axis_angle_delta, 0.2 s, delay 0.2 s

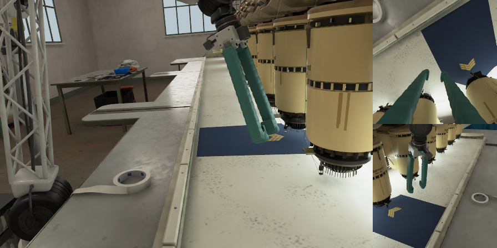R 723 102 86, 29 -22 -93, 55 83 -2, 55. Camera 575 -648 352, -10 95 -30, 99 8 -8

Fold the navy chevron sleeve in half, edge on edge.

position: 1.3 5.4 -2.5; rotation: 0.26 -0.54 -0.80 2.8
